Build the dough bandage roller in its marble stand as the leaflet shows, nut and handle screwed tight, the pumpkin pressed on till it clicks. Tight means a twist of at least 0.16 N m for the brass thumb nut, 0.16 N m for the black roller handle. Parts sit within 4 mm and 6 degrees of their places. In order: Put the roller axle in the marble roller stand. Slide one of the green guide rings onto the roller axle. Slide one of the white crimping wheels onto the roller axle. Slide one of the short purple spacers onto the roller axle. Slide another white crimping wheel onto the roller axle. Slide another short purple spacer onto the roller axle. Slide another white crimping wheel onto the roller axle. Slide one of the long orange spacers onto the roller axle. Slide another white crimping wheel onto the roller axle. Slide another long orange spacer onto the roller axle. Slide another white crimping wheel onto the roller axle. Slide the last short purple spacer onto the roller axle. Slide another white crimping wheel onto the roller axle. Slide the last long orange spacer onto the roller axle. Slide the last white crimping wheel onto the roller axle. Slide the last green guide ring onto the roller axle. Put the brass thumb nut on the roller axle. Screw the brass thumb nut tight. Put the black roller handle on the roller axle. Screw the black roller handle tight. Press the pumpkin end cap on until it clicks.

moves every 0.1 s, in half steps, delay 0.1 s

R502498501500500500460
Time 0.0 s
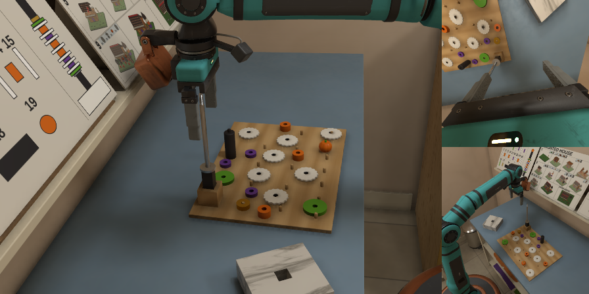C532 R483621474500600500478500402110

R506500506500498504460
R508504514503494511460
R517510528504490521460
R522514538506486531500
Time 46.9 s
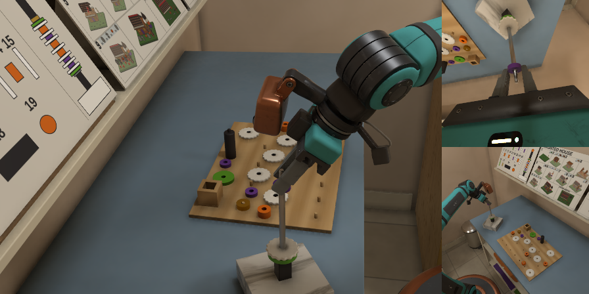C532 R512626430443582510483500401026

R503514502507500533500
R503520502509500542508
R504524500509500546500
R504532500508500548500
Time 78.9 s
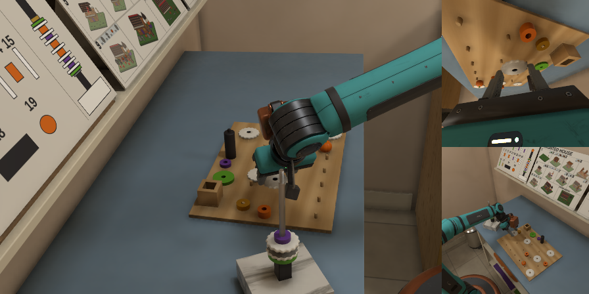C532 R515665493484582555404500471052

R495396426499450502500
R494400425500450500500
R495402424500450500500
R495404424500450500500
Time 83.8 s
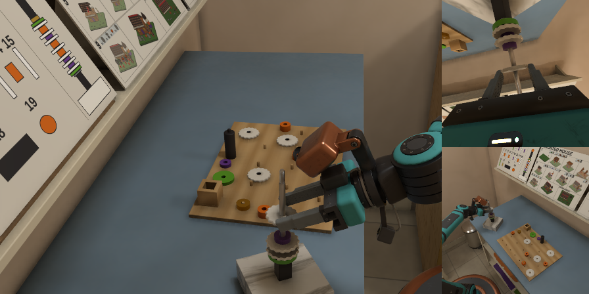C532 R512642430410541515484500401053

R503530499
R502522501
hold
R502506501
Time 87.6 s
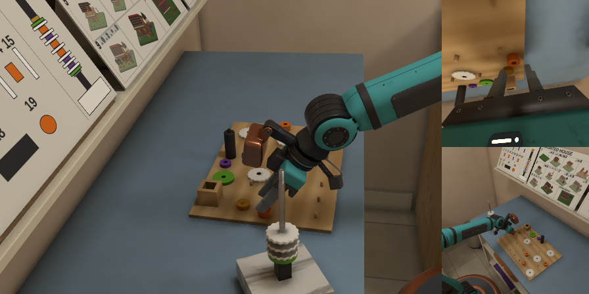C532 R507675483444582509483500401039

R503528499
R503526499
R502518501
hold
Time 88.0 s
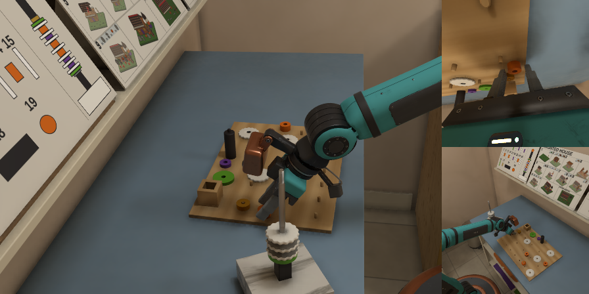C532 R507680483443582509484500401039

hold
R503498499500500500461
hold
hold
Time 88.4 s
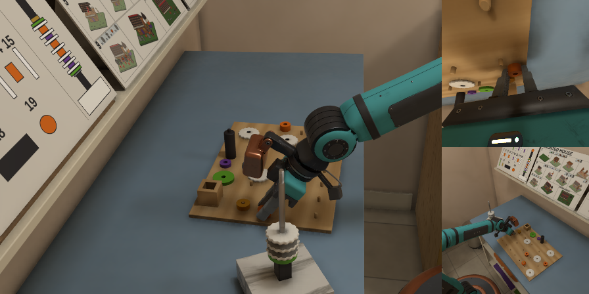C532 R507681483444582509484500401026

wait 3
R500474500
R501450498
R502418488
R504398472
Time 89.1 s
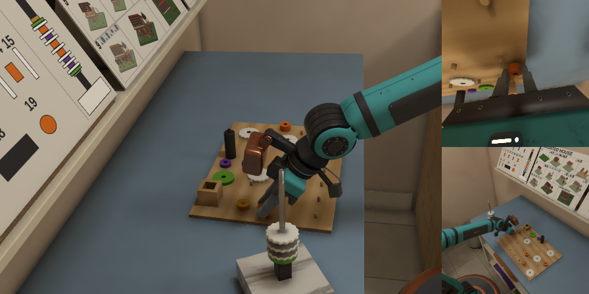C532 R507678483444582509483500401026

R506384457
R506380448
R507380442
R506380439
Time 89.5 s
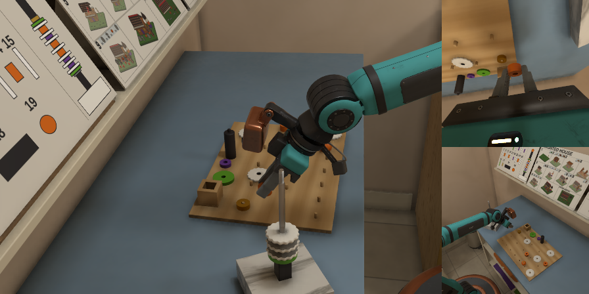C532 R508661477444582510483500401026

R506380437
R507384435
R507386430
R507388426
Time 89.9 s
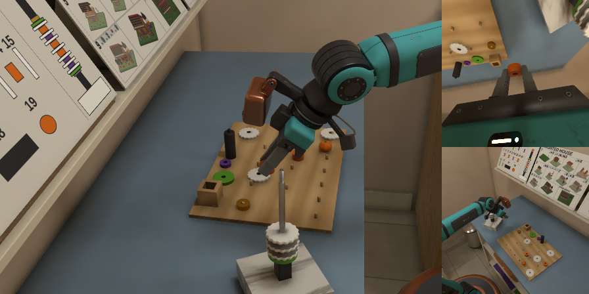C532 R509641467444582510483500401026

R508392420
R508400413
R510414405
R509430397
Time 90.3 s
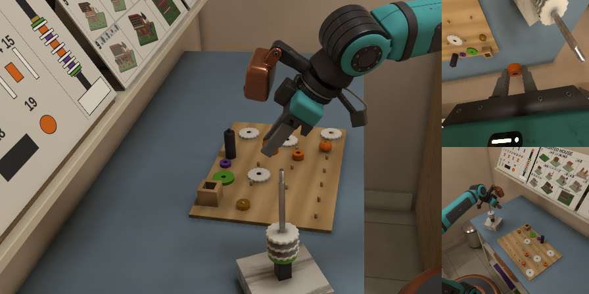C532 R510623454444582510483500401026

R510456400
R509478406
R507496426
R506504444
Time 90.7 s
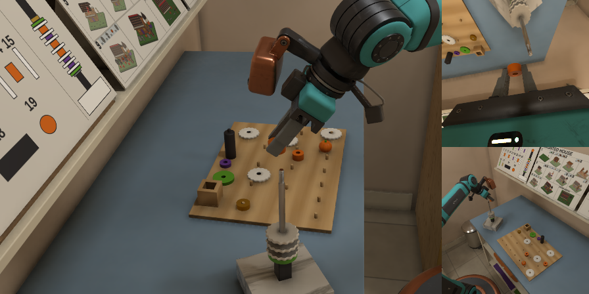C532 R511614437443582510483500401026

R504504468
hold
hold
hold
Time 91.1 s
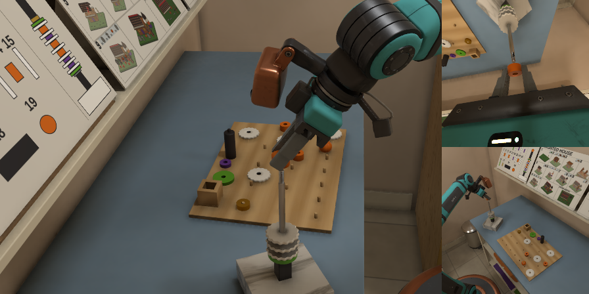C532 R512615430444582510483500401026

hold
R503502499
R504508500
R504518500
R503524502
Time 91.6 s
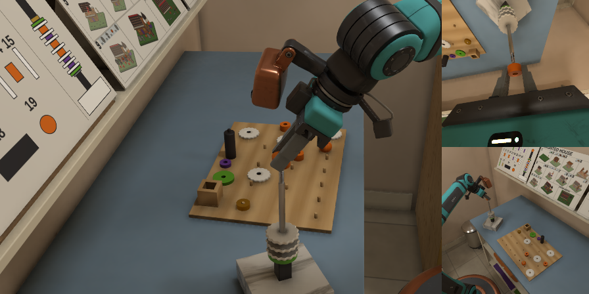C532 R512616430444582509484500401026

R502530501
R502530501
R502530501
R503528499
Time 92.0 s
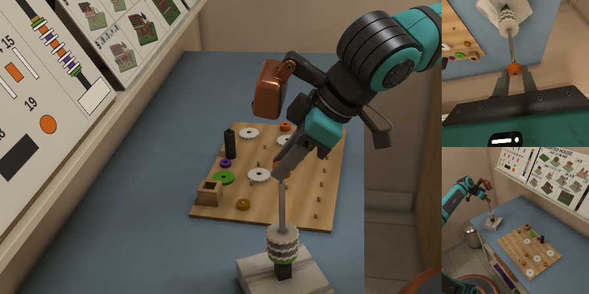C532 R512620430444582509483500401026

R502526501
R503522499
R502514501
hold
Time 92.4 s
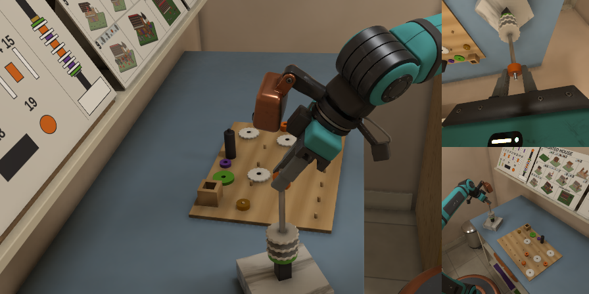C532 R512625430444582509484500401026

hold
hold
R503500499501500510508
R502504501504500518500
R503510502506502531500
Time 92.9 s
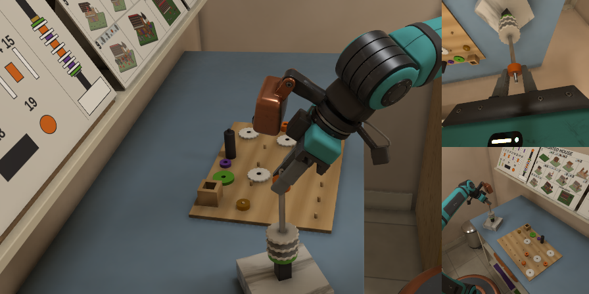C532 R512626430443582509483500401026

R503514504508502539500
R502520501507500545508
R503526499508500548500
R503530499508498548500
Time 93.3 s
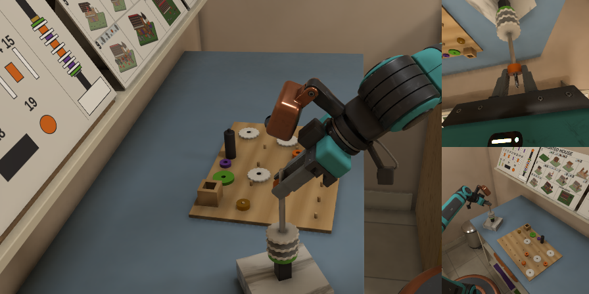C532 R512629430428568513482500402026

R504534500509500546500
R503542499507498541500
R503550499506500535500
R504560497503498523500
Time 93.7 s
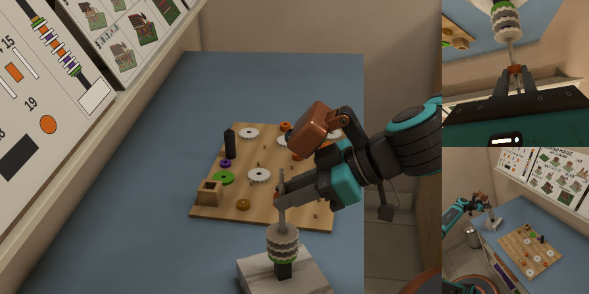C532 R512634430413547515483500402026

R503564499
R503554499
R502536501
hold
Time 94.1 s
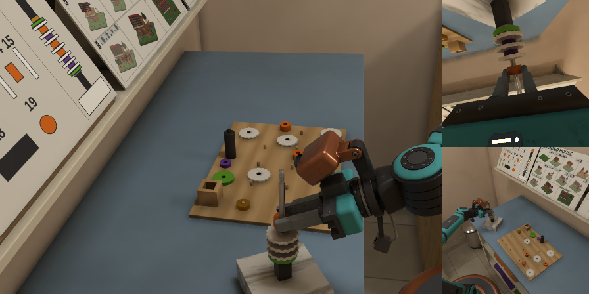C532 R512645430408537515484500401026

hold
hold
R502500501
R502500501500500500515
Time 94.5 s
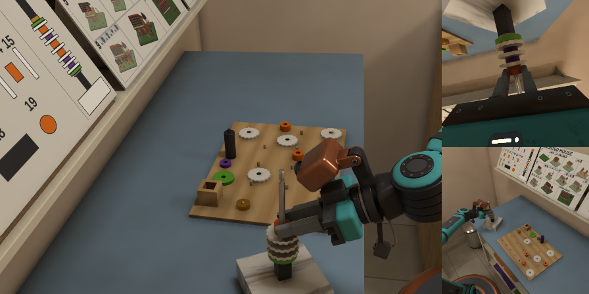C532 R512647430409538515483500401026

hold
hold
R503498499
R505496498
R523490497
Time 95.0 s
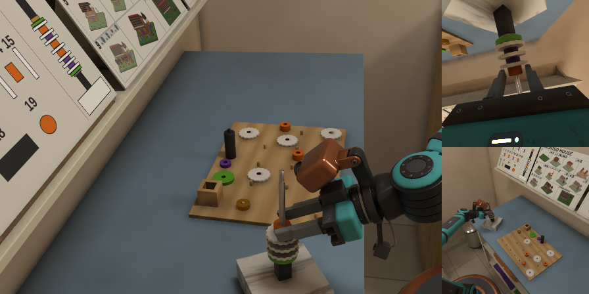C532 R512647430409538515483500401041

R542480498500502500500
R565470515499508497500
R573464541498516492500
R554470583496528486500
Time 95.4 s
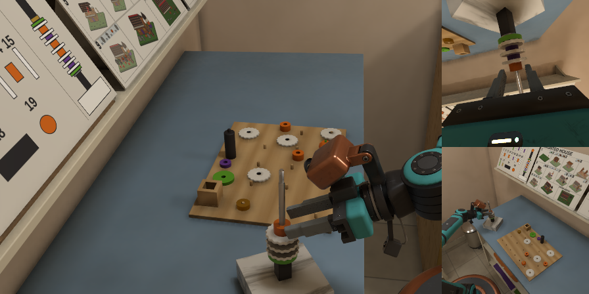C532 R517645430409538516482500402041

R525482615495536481524
R496496638492542477500
R480504647492544477500
R473510647489544478500
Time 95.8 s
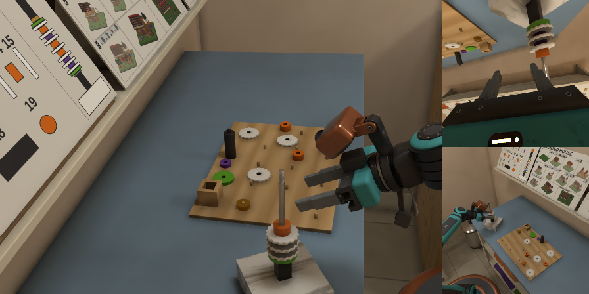C532 R523641446417547530465499406065

R471516646489546478500
R472524645488546480500
R473532643487546482500
R472540640485544482500
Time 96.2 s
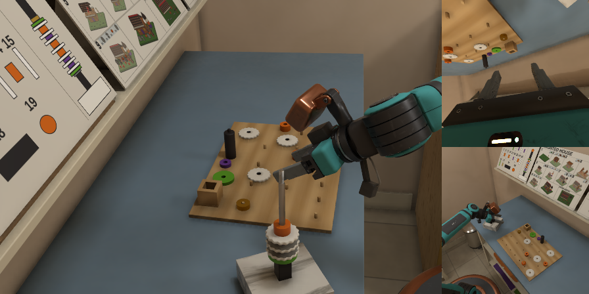C532 R518644471433559546443499418065

R473546638485546482500
R474554637484544484500
R474558632484544484500
R476564629482544488500
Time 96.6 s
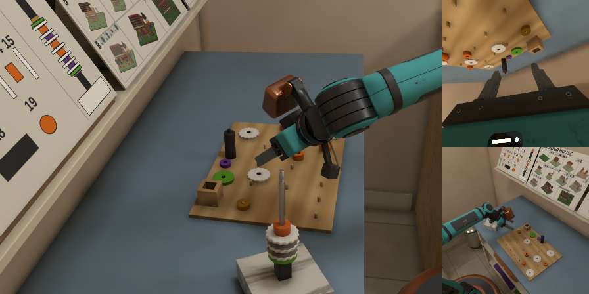C532 R513652493453570554425500434065

R477570620482544488500
R481576604484540491500
R485576581486534492500
R492568551491524495500
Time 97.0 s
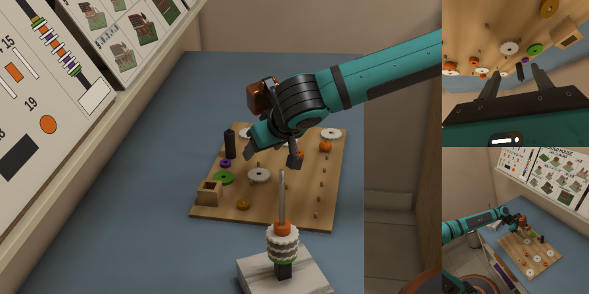C532 R509663513471578555411500454065

R497554526493516496500
R501534510
hold
R502504501
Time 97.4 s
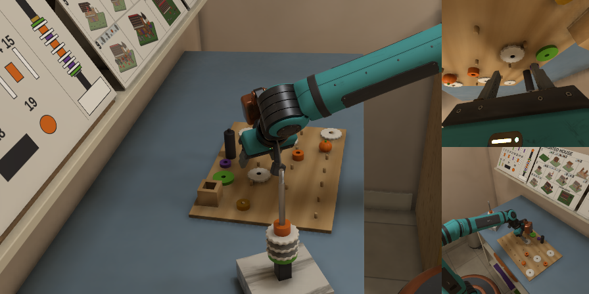C532 R508673520480582554406500465065

hold
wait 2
R503506499
R503512499
R502522501
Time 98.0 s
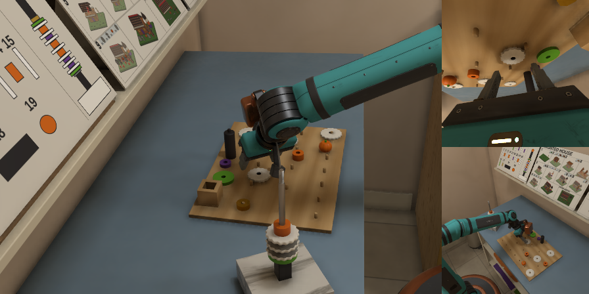C532 R508674520480582554406500465065

R500528500
R500530500
R501526498
R503516499
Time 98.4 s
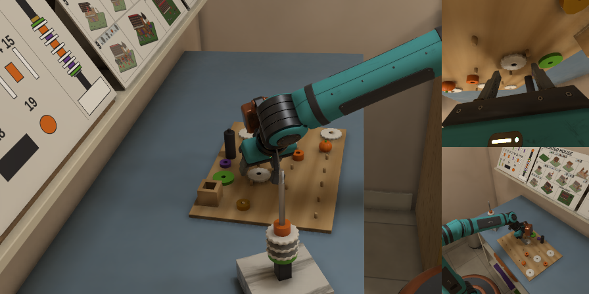C532 R507679520480582554406500465065

R503508499
hold
R502498501500500500460
R502498501500500500460
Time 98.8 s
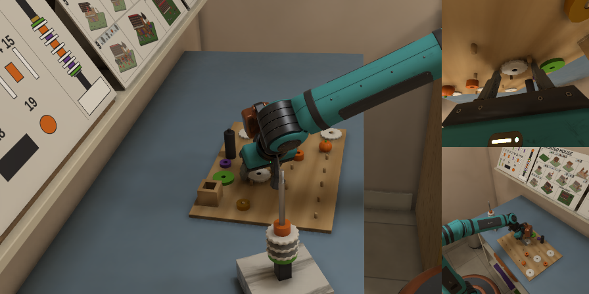C532 R508681520480582554406500465065

R502498501500500500460
R501498498500500500490
R501498498500500500490
R501498498500500500490
R502498501
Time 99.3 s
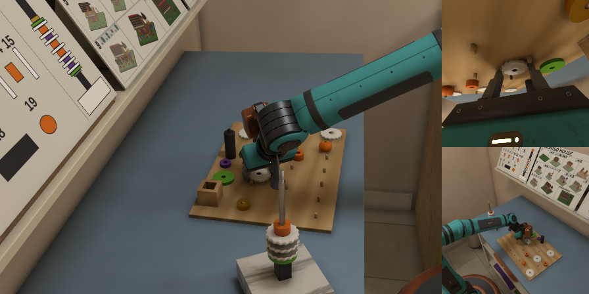C532 R508681520480582554406500465054

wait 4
R503476499
R502452497
R501422478499492502500
R502406455499482502500
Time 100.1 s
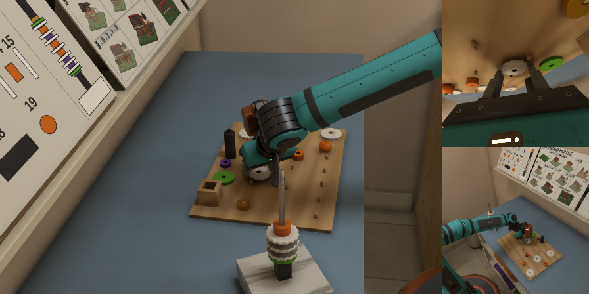C532 R508678520480582554406500465054

R502398430500472500500
R504400415500466500500
R503402405500464500500
R503406401499462502500
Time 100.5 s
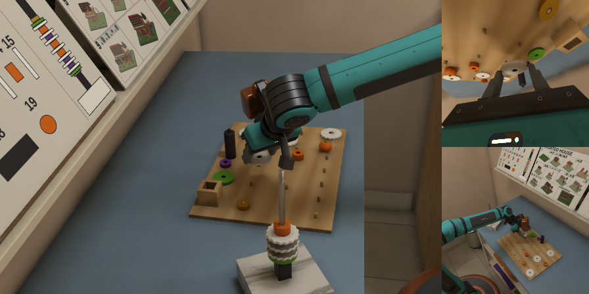C532 R508663510473582551412500453054

R505406397499460502500
R505408397500458500500
R506408396498458499500
R504410395498458499500
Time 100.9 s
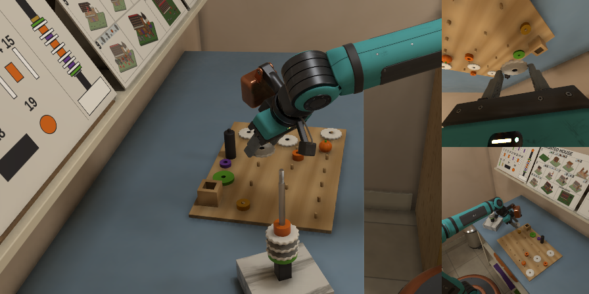C532 R508647494462581544424500435054

R505410393497460501500
R505412393499460502500
R506414391499458502500
R507418389500458500500
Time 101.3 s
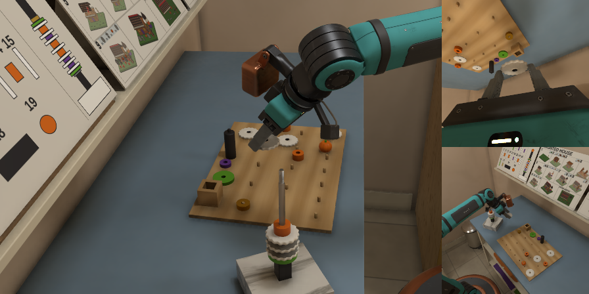C532 R509633476453582534441500419054

R505424384498458499500
R506430379498460499500
R507442376498462499500
R508454374497466501500
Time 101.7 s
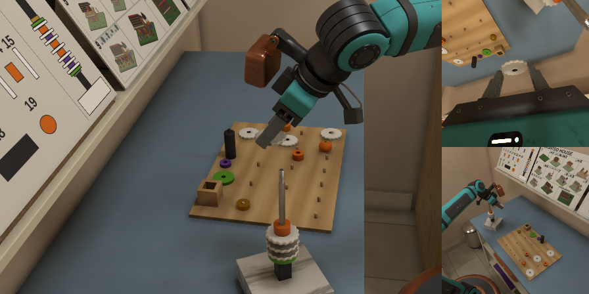C532 R510620457447582522462501408054

R508472383497472501500
R507488396497478501500
R507502422500484500500
R505506441500490500500
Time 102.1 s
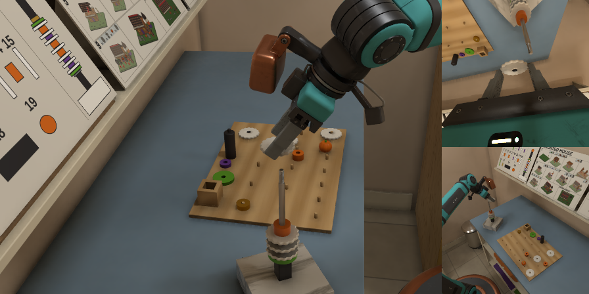C532 R511614438444582513478500402054

R503506465500494500500
hold
hold
hold
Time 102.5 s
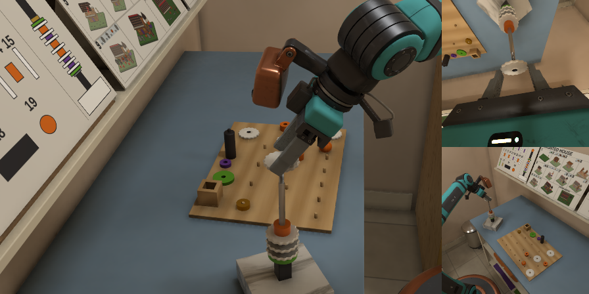C532 R512615430443582510483500401054

hold
R502502501
R502508501
R502516501
R503524502
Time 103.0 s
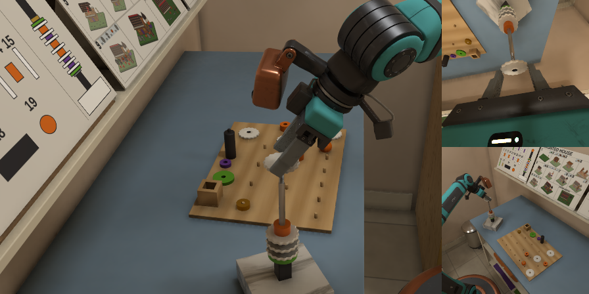C532 R512616430443582510483500401054

R503528502
R504530500
R503530499
R503532499
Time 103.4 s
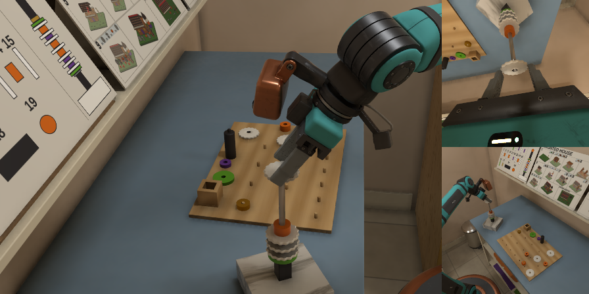C532 R512620430443582510483500401054

R502536501
R502544501
R502560501
R502570501
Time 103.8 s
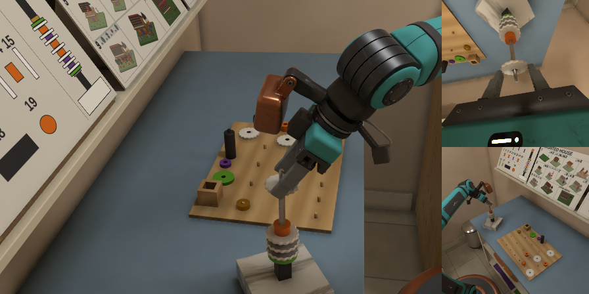C532 R512627430443582510483500401054

R502570501
R503560499
R503542499
R504530500
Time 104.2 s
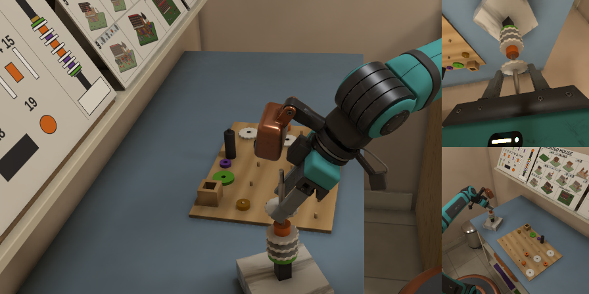C532 R512638430443582510483500401054

hold
hold
R502500501
hold
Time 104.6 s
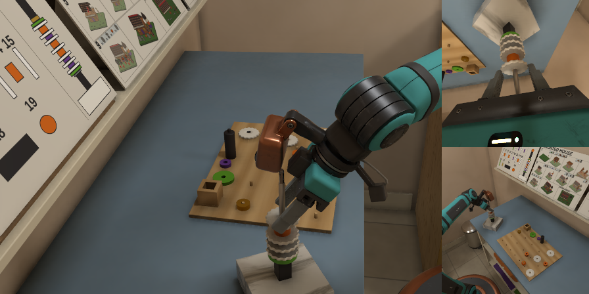C532 R512642430443582510483500401054

hold
R502498501498500499515
hold
hold
hold
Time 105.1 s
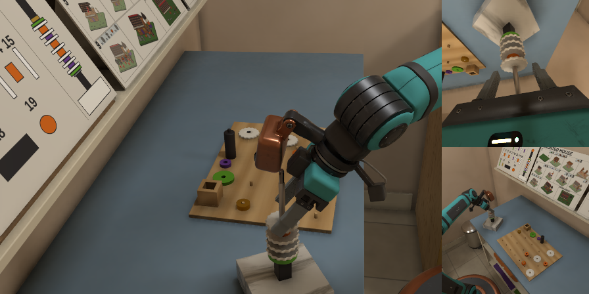C532 R512642430444582509483500401069

R510488499
R520470497
R539446499
R557424504500502500500
R566424530500508500500
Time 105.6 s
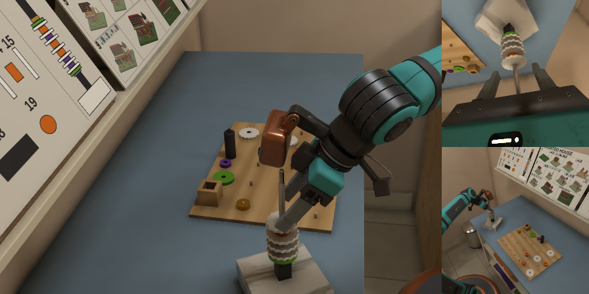C532 R514639430444582509483500401069

R564442570500516500500
R551478609500522500470
R537508631500526500500
R527528636502528501500
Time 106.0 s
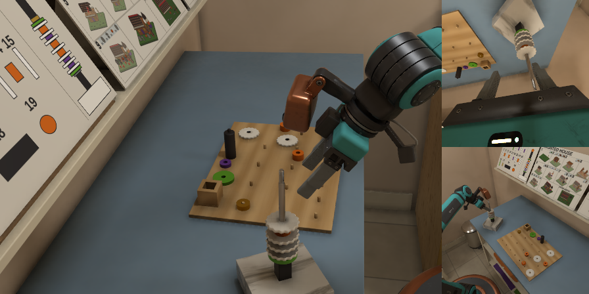C532 R524629439444582513476499403060

R518540636502528501500
R513546636502528501500
R511550637502528501500
R511552637502528501500
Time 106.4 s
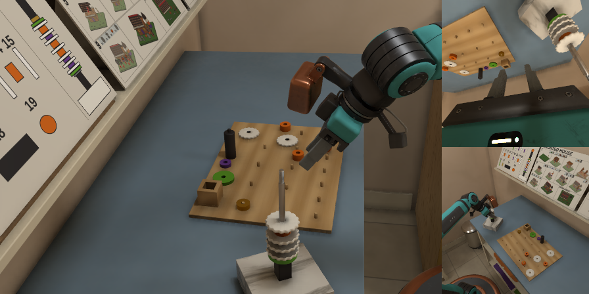C532 R527635461447582521462499408039

R511552637503528499500
R511552637501528498500
R509550636501528498500
R509552636502528501500
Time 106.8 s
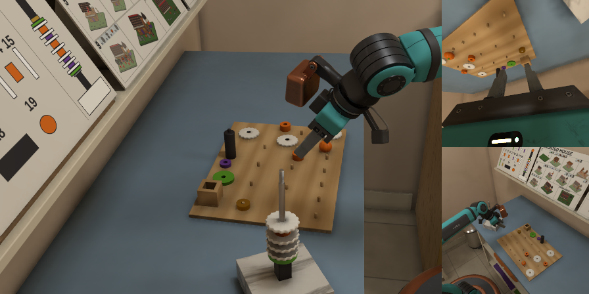C532 R529643484451582529448499415039

R509552636502528501500
R511554637502528501500
R511554637502528501500
R511560632503528499500
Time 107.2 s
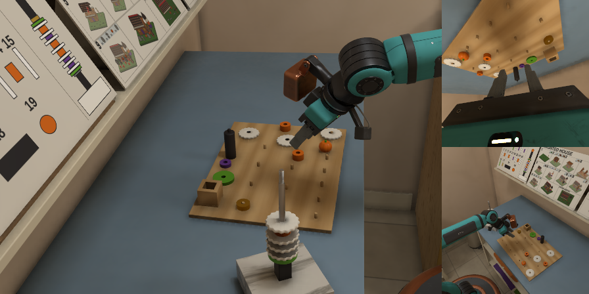C532 R530652506456582536435499424039

R510562629503528499500
R509566615503526499500
R508568596503524499500
R508564568502518501500
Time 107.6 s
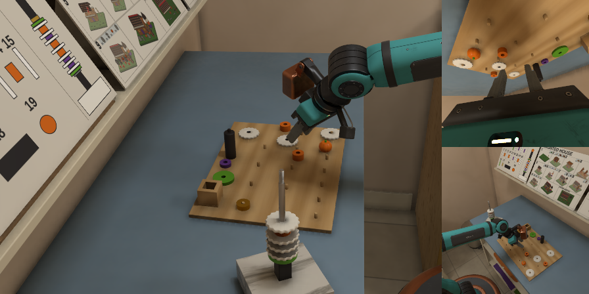C532 R531662527463582543424499435039

R505558540502512501500
R504542518
R502524505502504501500
hold
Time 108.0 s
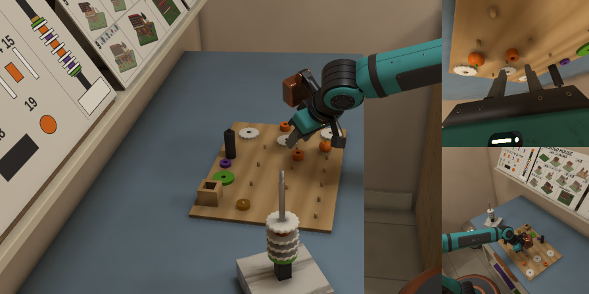C532 R532673536466582546419499441039

hold
hold
hold
R503504499
R501512498
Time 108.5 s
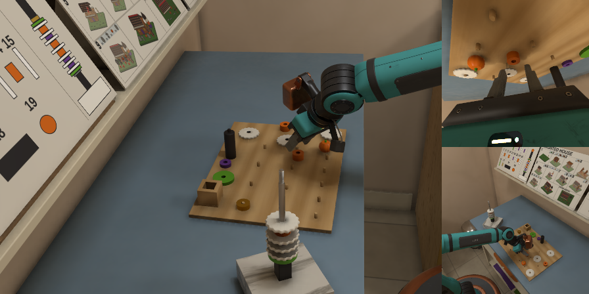C532 R532674536466582547418499442039

R501522498501500498500
R500528500
R502530501
R503528499
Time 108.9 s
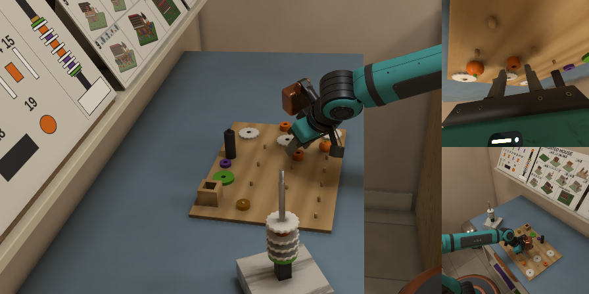C532 R531678536467582547418500442039

R503518499
hold
hold
R501498498500500500461
